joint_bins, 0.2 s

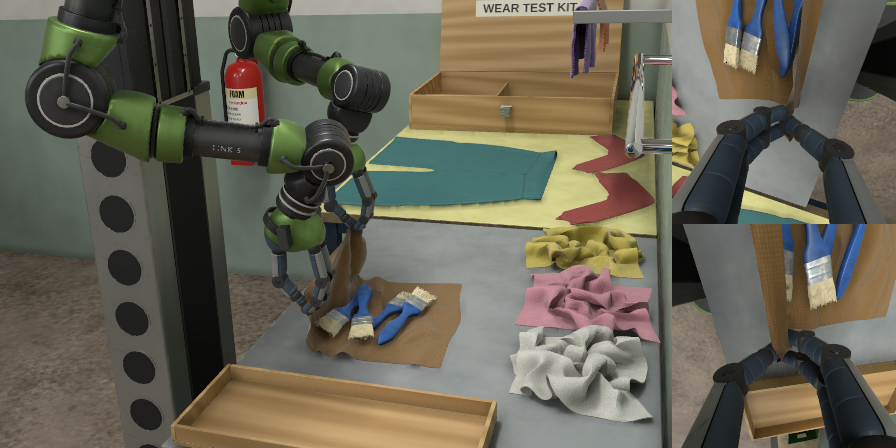R joints -25 -28 107 13 -108 24, 207 -144 883, 13 0 -99, 99 3 13, 0, tips 0 -6 146, 12 5 148, -12 1 146. L joints -38 -30 115 17 -105 41, 205 108 920, 23 0 -97, -97 -3 -23, 0, tips 0 5 146, 12 -4 147, -12 -5 148. Torso joints 824. Base. Camera 628 -1185 1405, -32 89 -34, 95 32 -5

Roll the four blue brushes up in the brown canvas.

130 129 131 127 127 129 0 128 128 128 128 128 128 128 128 128 131 129 132 124 125 124 0 128 128 128 128 128 128 128 128 128 128 128 128 128
